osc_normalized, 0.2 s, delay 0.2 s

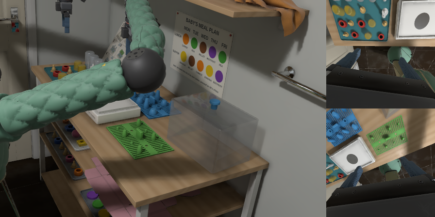R 637 79 333, 0 0 -100, 0 -100 0, 110. L 433 553 324, 0 0 -100, 0 -100 0, 110. Camera 257 -1306 798, 33 85 -42, 94 -31 10

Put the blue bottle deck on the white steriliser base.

[-0.014, -0.074, -0.006, 0.000, 0.000, 0.000, -1.00, 0.055, -0.027, -0.037, -0.003, 0.002, 0.055, -0.27]
